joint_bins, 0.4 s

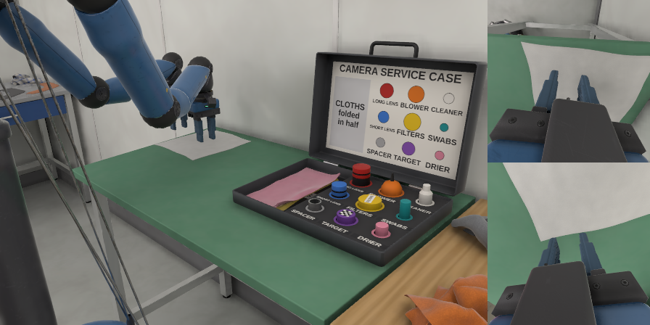R joints -25 30 76 0 -105 -48, 560 5 63, 0 1 -100, 96 -29 -1, 34. L joints -2 32 72 0 -104 75, 617 196 62, -1 0 -100, 96 -29 -1, 34. Torso joints 672. Base. Camera -427 -980 498, 71 60 -36, 62 -78 -6

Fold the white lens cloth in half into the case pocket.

139 158 76 127 150 103 94 126 155 81 128 149 143 93 128 128 128 128
